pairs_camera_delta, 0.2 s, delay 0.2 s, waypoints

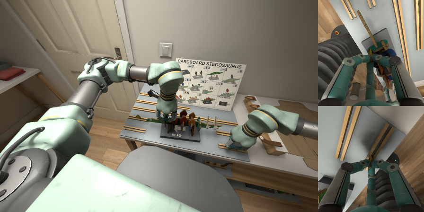R 364 199 537, 1 66 75, -23 73 -64, 2, tips 0 -11 146, 6 5 144, -6 5 144. L 34 60 518, 0 65 76, 12 -75 65, 1, tips 0 10 145, 5 -6 144, -5 -6 144. Base. Camera 584, 0 -66 -75

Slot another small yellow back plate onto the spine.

R: position x=+0 y=+0 z=+0 grip=+6 thumb thumb_x=+0 thumb_y=+19 thumb_z=-11 index index_x=-17 index_y=-13 index_z=-14 middle middle_x=+17 middle_y=-14 middle_z=-14 | L: position x=+0 y=-9 z=-10 grip=+20 thumb thumb_x=+0 thumb_y=-23 thumb_z=-15 index index_x=-24 index_y=+17 index_z=-22 middle middle_x=+24 middle_y=+16 middle_z=-21 | base forward=+0 left=+1 turn_left=+0.0
